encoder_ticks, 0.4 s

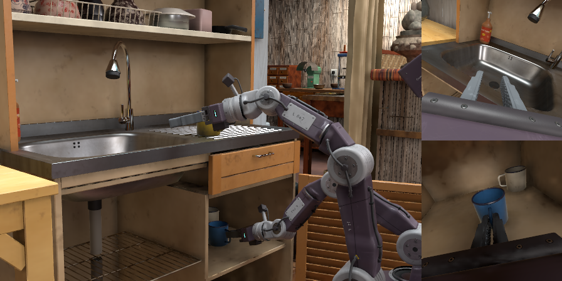R joints -15 50 94 -151 39 -18, 710 -99 56, 95 -7 -31, -7 -100 0, 8. L joints 10 0 64 -21 42 -160, 530 339 525, 88 41 -24, 42 -91 0, 38. Torso joints 49. Camera -413 1211 651, 68 -72 -14, -73 -68 1
1881,2613,3119,332,2487,1847,8,2166,2045,2778,1806,2530,223,38,49

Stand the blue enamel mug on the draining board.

1881,2584,3121,350,2465,1825,0,2167,2044,2778,1806,2530,223,38,49
